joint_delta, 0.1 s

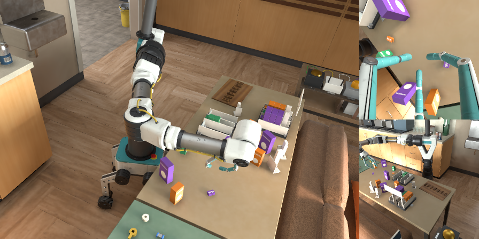R joints -12 90 26 75 -71 111 -99, 393 -543 915, -18 38 -90, -5 -92 -38, 38, tips 0 -25 199, 22 12 199, -22 13 199. Torso joints 237. Base. Camera 235 -1366 1781, 0 78 -63, 99 7 8

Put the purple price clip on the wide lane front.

R367561470349587452126501t500500500i500500500m500500500 B500500500
